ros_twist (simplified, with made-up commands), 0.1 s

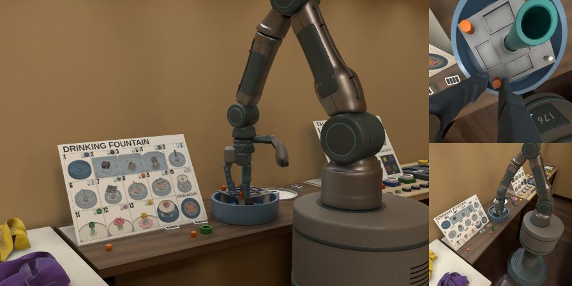R 397 16 94, 1 -2 -100, -79 -61 1, 24. Base. Camera -619 1073 470, 73 -67 -14, -68 -74 -1

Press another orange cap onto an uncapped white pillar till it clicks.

twist: {linear: {x: -0.004, y: -0.006, z: 0.003}, angular: {x: 0.00, y: 0.00, z: 0.00}}
gripper: {position: 0.024}
cmd_vel: {linear: {x: 0.000, y: 0.000}, angular: {z: 0.00}}
